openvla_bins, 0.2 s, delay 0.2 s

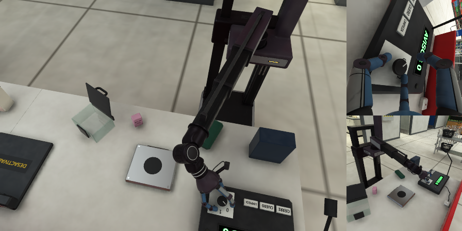R 187 319 841, 58 77 26, -29 50 -82, 62, tips 0 -39 147, 33 19 146, -34 20 146. Camera 952, 0 -57 -82

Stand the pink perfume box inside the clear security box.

128 120 116 128 128 128 111 128 128 128 128 128 128 128 128 128
